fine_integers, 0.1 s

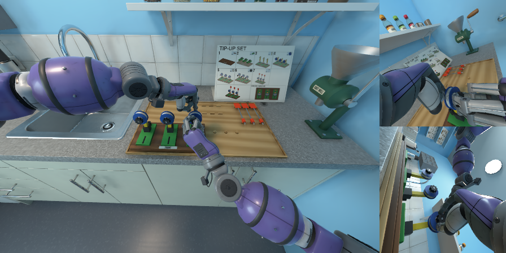R 497 -4 123, 100 -1 2, 0 78 63, 20, tips 15 29 124, 24 64 125, 7 63 125, -10 41 59. L 541 1 144, 15 -32 -93, -61 71 -35, 0, tips 21 -44 80, 17 -52 126, 6 -44 74, -10 -40 66. Base. Head 2 44. Camera 161 3 424, 72 3 -69, 4 -100 0
49712,-427,12270,5341,14835,5235,1954,1464,2932,12409,2388,6425,12476,651,6347,12510,-1013,4113,5852,54059,65,14374,-10308,28796,-5623,0,2118,-4418,8048,1655,-5159,12563,602,-4379,7421,-1009,-4037,6620,0,0,0,356,7665

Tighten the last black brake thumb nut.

49755,-325,12216,8288,13801,8376,481,1541,3580,12231,2345,6218,12424,623,6049,12381,-1012,4149,5650,54114,109,13555,-10358,28874,-5443,0,2161,-4440,8074,1571,-5465,12630,570,-4379,7475,-984,-4053,6592,23,-1,0,354,7664
